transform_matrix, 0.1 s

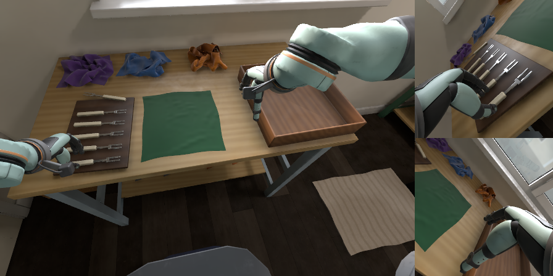R 488 -187 170, 0 0 -100, 100 0 0, 81, tips 13 -10 103, 18 89 104, 3 90 105. L 467 254 47, 0 0 -100, -100 0 0, 27, tips 13 -20 104, 18 -59 105, 4 -60 105. Base. Camera 201 -15 488, 52 -14 -84, -18 -98 5
right matrix: 0.001 1.000 -0.002 0.488 1.000 -0.001 0.000 -0.187 0.000 -0.002 -1.000 0.170; gripper: 0.081; thumb: 0.013 -0.010 0.103; index: 0.018 0.089 0.104; middle: 0.003 0.090 0.105
left matrix: 0.001 -1.000 -0.002 0.467 -1.000 -0.001 0.000 0.254 0.000 0.002 -1.000 0.047; gripper: 0.027; thumb: 0.013 -0.020 0.104; index: 0.018 -0.059 0.105; middle: 0.004 -0.060 0.105
base: 0.000 0.000 0.000

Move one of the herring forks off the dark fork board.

right matrix: 0.000 1.000 -0.002 0.487 1.000 0.000 0.000 -0.187 0.000 -0.002 -1.000 0.170
left matrix: 0.001 -1.000 -0.002 0.468 -1.000 -0.001 0.000 0.254 0.000 0.002 -1.000 0.042
